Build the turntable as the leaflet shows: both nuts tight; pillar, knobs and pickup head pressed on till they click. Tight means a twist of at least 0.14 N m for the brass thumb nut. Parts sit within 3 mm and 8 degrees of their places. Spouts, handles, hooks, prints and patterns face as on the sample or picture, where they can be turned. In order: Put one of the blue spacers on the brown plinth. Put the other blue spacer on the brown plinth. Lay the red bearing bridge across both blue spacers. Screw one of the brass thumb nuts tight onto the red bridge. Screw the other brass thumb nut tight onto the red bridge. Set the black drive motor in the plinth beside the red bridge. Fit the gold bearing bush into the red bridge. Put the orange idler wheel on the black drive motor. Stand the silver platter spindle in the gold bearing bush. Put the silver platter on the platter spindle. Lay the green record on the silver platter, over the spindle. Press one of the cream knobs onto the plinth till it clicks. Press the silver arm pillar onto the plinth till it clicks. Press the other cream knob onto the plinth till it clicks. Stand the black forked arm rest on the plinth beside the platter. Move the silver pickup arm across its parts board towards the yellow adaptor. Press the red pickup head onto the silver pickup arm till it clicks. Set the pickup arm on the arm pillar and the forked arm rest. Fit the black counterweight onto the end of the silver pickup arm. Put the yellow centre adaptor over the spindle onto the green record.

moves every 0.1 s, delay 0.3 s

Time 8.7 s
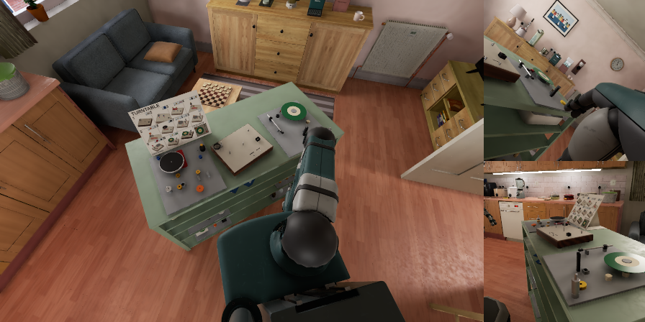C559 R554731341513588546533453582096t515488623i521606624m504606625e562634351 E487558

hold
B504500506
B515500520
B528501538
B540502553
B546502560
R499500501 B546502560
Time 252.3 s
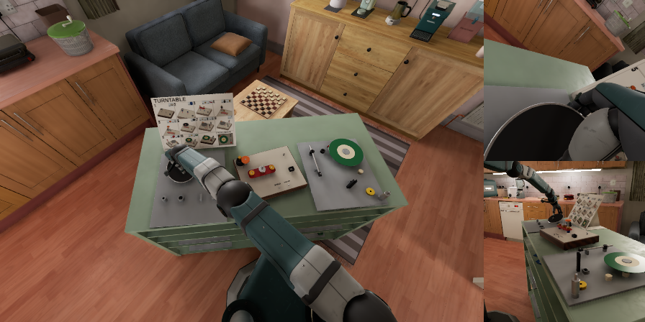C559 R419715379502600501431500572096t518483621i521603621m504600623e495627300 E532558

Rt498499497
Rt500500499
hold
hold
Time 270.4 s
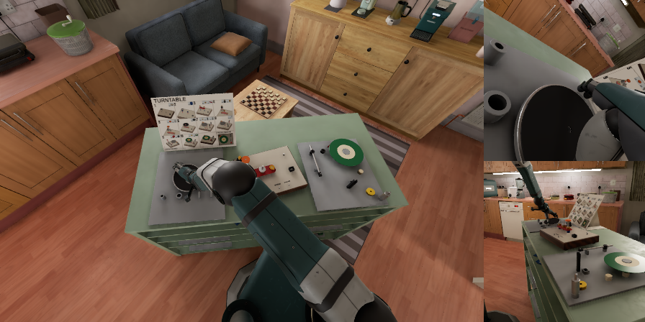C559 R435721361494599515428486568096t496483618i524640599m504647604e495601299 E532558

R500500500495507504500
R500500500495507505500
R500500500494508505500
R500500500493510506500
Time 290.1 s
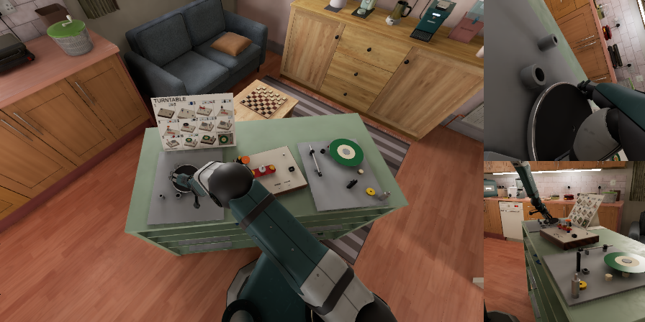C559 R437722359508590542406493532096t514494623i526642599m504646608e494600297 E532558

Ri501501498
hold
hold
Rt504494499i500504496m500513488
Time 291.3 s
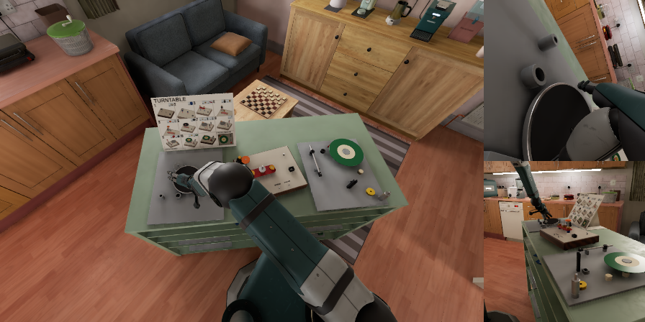C559 R437722359508590542406493532096t520482621i527643598m504656599e494600297 E532558

Rt498500500i500502498
Rt499500500i500504495
Ri500502497
R500499500
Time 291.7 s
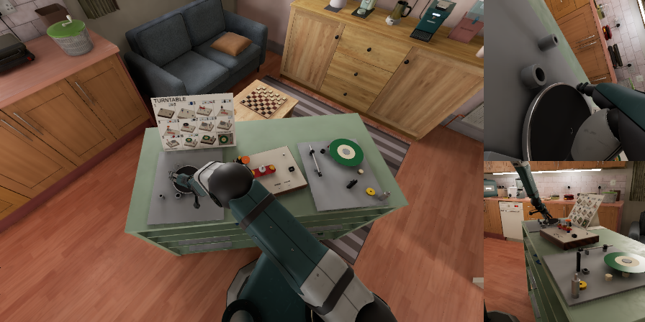C559 R437722359508590542406493532096t512482620i527641600m504653602e494600297 E532558

R500493500
R500487500
R501481503
R502479507500501500500
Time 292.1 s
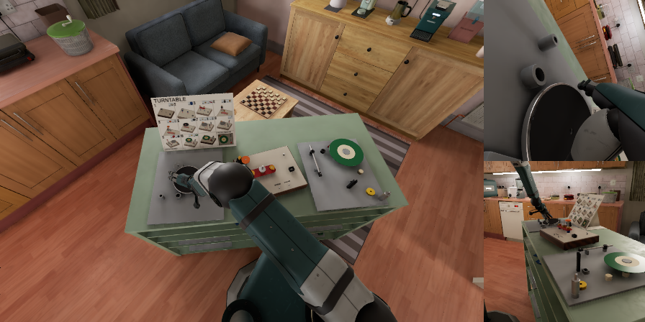C559 R437721359508590542406493532096t512482620i527643597m504653602e494599297 E532558

R503487506
R502496502
hold
hold
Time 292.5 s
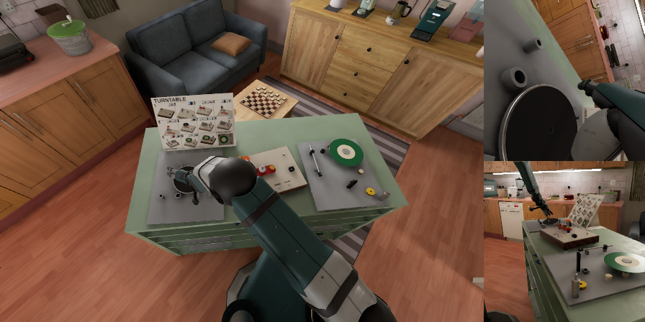C559 R438714361508590542406493533096t512482620i527643597m504653602e495593297 E532558

Rt514511504
Rt514512504
Rt513510503
Rt510504501
Rt508500500
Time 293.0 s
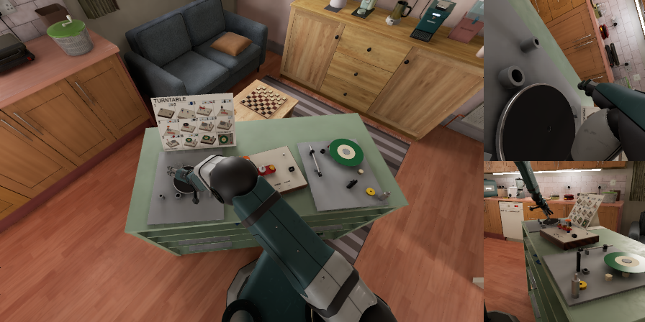C559 R438713361508590542406493533096t518486622i527643597m504653602e495593297 E532558

Rt508500499
Rt511500498
Rt511501498
Rt508500499
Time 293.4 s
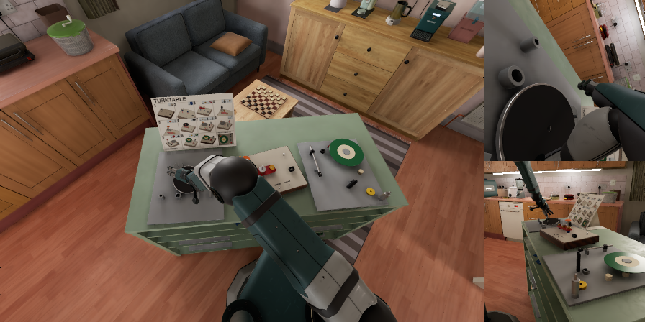C559 R438713361508590542406493533096t531493624i527643597m504653602e495593297 E532558

Rt507500499
Rt508499498
Rt511500497
Rt493500501
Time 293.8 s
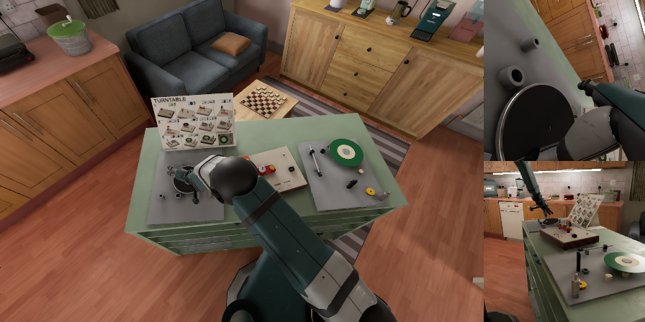C559 R438713361508590542406493533096t543493622i527643597m504653602e495593297 E532558

Rt476504504
hold
Rt474503502
Rt484500501
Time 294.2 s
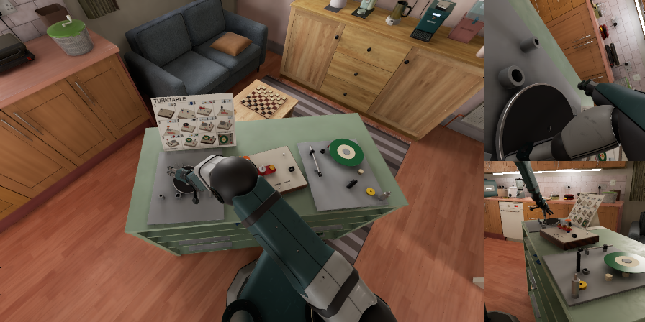C559 R438713361508590542406493533096t546493621i527643597m504653602e495593297 E532558

Rt490499500
Rt496500500
Rt499501500
hold
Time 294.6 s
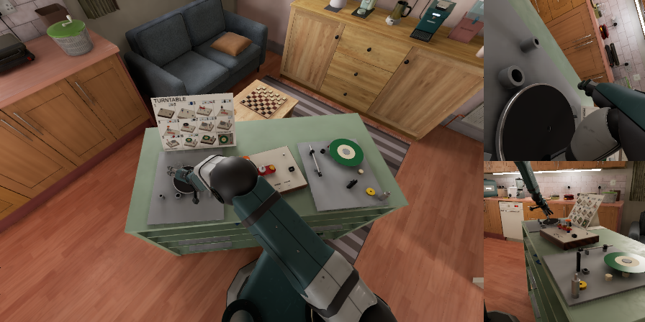C559 R438713361508590542406493533096t518496625i527643597m504653602e495593297 E532558

Rt500501500
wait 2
R504504497501500502500
R507508493502500503500t500499500
R509510492503500503500
R508510493503500503500
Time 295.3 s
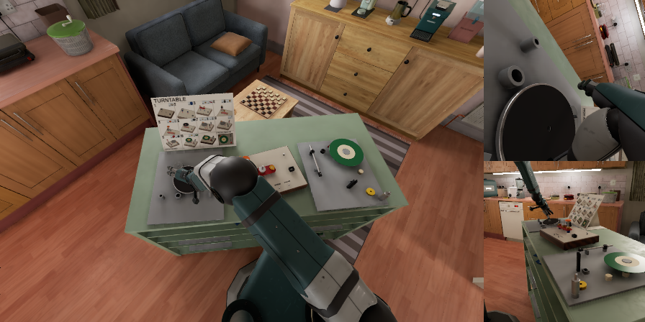C559 R438714361508590542406493533096t514497625i527643597m504653602e495593297 E532558

R505507496
Rt500501500
hold
R500500500
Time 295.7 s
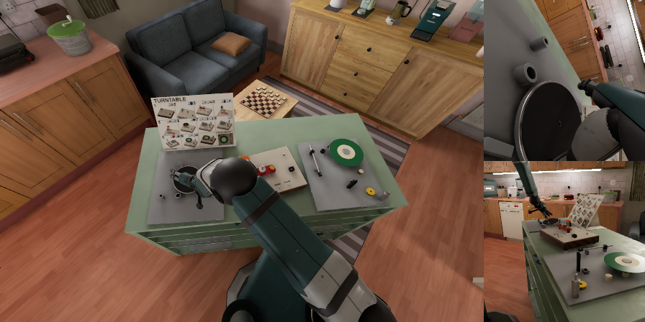C559 R441718358505589546407488533096t514496625i527643597m504653602e495595297 E532558

R499499499
R496494496t500499500
R492488491500498500500
R486487484499497500500
R481489479499495499500
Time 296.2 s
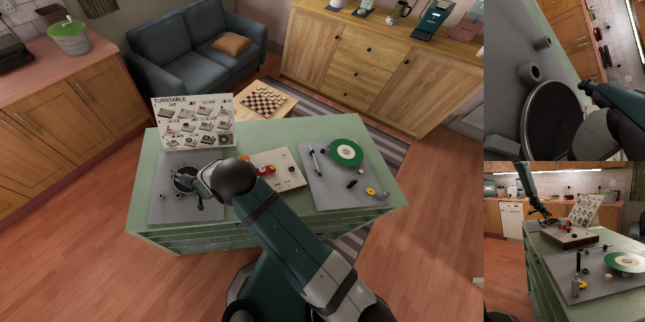C559 R441718358504589546406488533096t514497625i527643597m504653602e495594297 E532558

R479495477499495499500t500501500
R479500477499495499500
R483502482499496500500
R488502487499497500500
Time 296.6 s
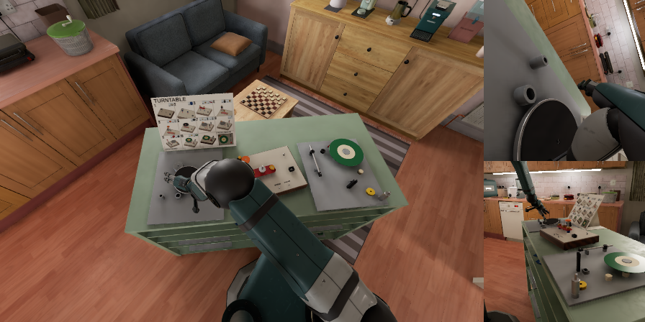C559 R434713351502589545405489528096t514496625i527643597m504653602e492590292 E532558

R493501493t500499500
hold
hold
hold
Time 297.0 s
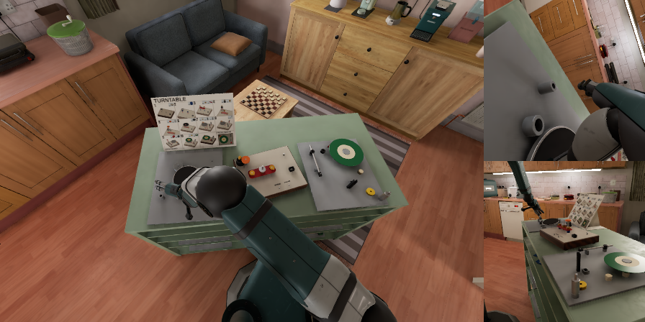C559 R428714344501590544403490523096t514497625i527643597m504653602e489591289 E532558

Rt501492498i496477520m500460521
Ri495466526m500461521
Ri496469521m500468514
Rt501497499i498484509m500483504
Rt500499500i499492504m500490503
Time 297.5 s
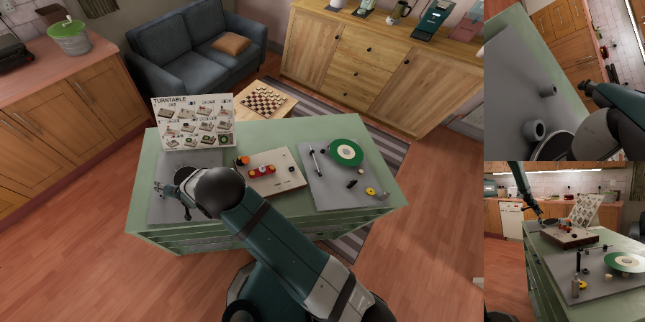C559 R427714344501590544403489523096t515492624i525633608m504633617e489591289 E532558

Rt501499500
Rt500499500
Rt499500500
Rt499500500
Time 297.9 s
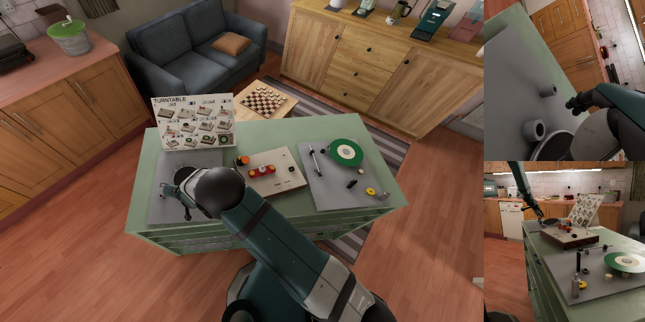C559 R427714344501590544403489523096t516488623i521608623m504608625e489591289 E532558

Rt499512502i500488501m500488500
hold
Rt500512501i500488500m500489500
Rt500502500i500501500m500500499
Rt501515501i500493501m500495500
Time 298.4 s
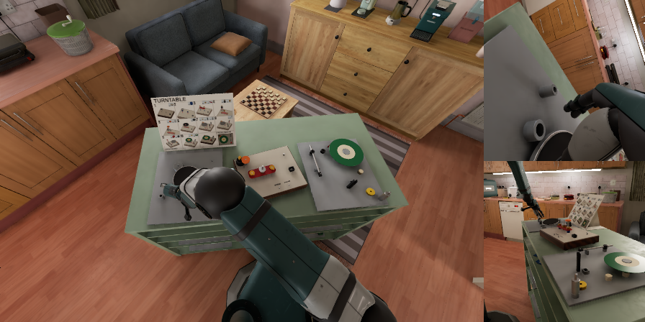C559 R427714344501590544403489523090t515494624i521598626m504600626e489591289 E532558

Rt500502500i500497500m500495500
Rt500501499i500499499
Rt500497499i500501499
Rt500508500i500495500m500496500
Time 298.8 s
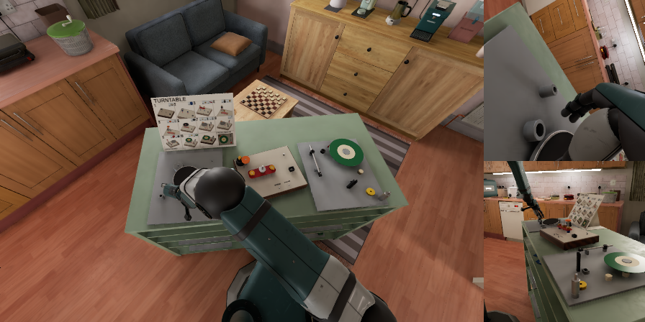C559 R427714344501590544403489523071t515506626i521590627m504593625e489591289 E532558

Rt501524498i500484500m500491499
Rt500499500i500501500m500501500
Rm500503500
R501502500t499486500
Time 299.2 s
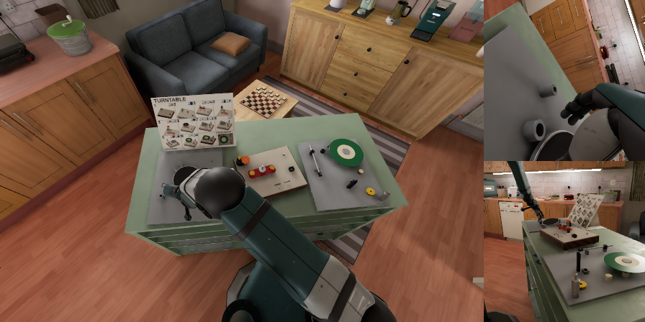C559 R427714344501590544403489523064t516508625i521586626m504588625e489591289 E532558

R501504499m500502500
R500507500
R500510500
R500511500
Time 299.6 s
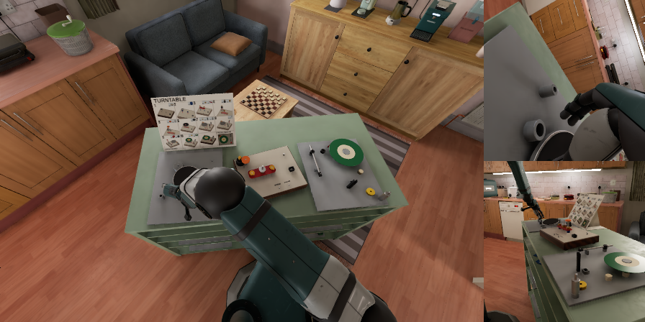C559 R427714344501590544403489523068t515506625i521589626m504589625e489592289 E532558

R500510500
R500509499
R500507500
R500505500
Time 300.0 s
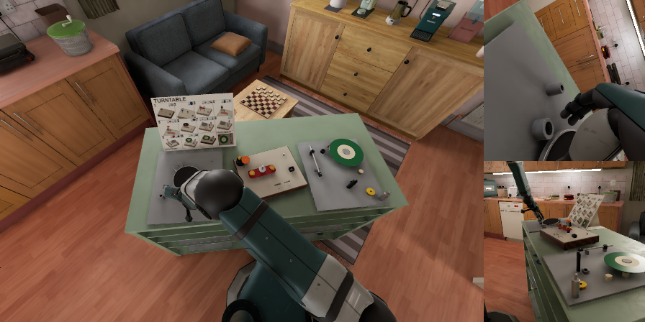C559 R427718344501590544403490523070t515505625i521589626m504589625e488596290 E532558

hold
hold
hold
R501500503501500500500
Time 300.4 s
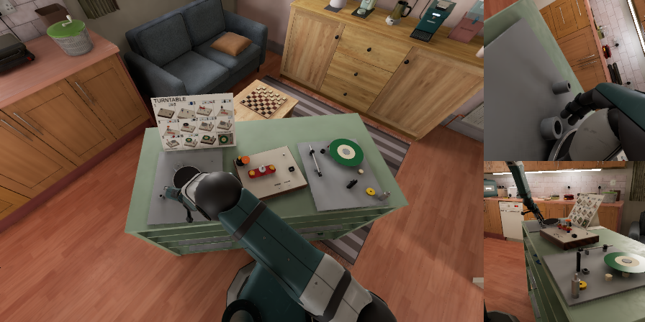C559 R427721344501590544403490523070t515505624i521589626m504589625e488598290 E532558

R502499507502500501500
R501499508503500502500
R500499507503500502500
R499499507503500502500
R499500508503500502500
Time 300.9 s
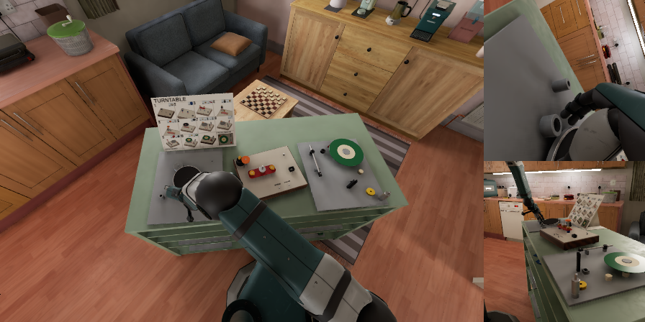C559 R428721345500589545403488523070t515504624i521589626m504589625e488598291 E532558

R502500507503500502500
R505500507504500502500
R506500506504500502500
R506500506503501502500
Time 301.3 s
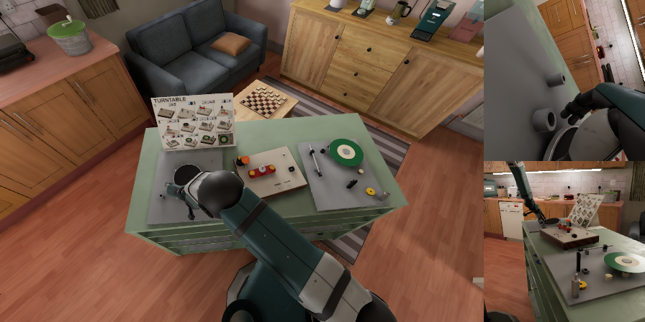C559 R428720349498587549404485523071t516503624i521589626m504589625e489600292 E532558

R506499507502501501500t499501500
R505499508502500500500
R504498508502500500500m500499500
R504498508502500500500t499501500
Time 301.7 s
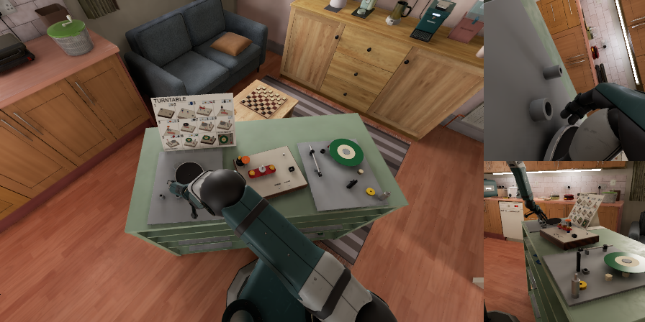C558 R430720352496585553404481523071t515504624i521589626m504590625e490600294 E532558

hold
hold
hold
R501500503501500500500
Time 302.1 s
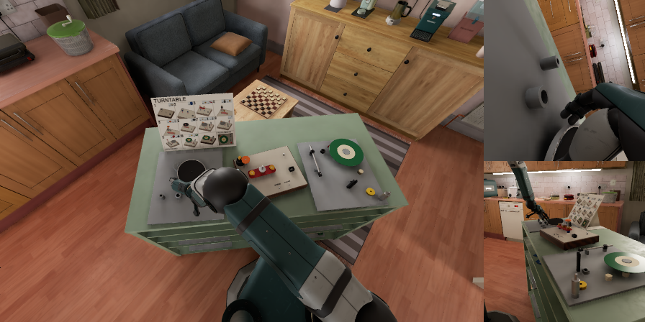C559 R432719355497583556404481523070t515504624i521589626m504589625e491601295 E532558

R502499506501500499500
R503499508502500499500
R503498509503499499500t498501500
R503498510503499498500
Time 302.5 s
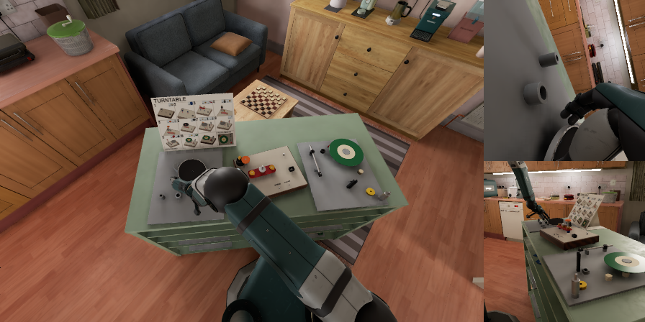C559 R433719357497583556404481522070t515504624i521589626m504589625e492601295 E532558

R502498511503499498500
R501499512503500498500
R501499512502499498500
R501498511502499498500
